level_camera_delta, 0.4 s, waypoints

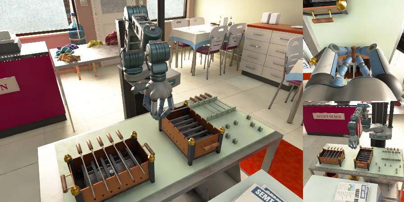R 15 451 695, 0 100 1, 34 -1 94, 19, tips 0 -18 156, 19 0 157, 0 19 157, -18 0 156. Base. Camera 623, -2 49 87, 100 3 0

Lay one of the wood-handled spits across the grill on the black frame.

R500510496499500500485t500513494i474501485m502475485r523500486 B500500500
